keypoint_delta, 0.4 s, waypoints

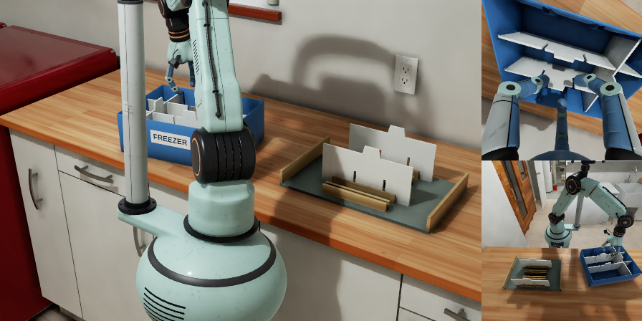R -160 682 1784, 11 99 8, -75 3 66, 45, tips 0 -31 147, 26 16 147, -26 16 146. Base. Camera 882, -1 46 89, 100 2 0

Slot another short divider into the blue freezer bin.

R632499428476502461520502504t500500499i500500500m500500500
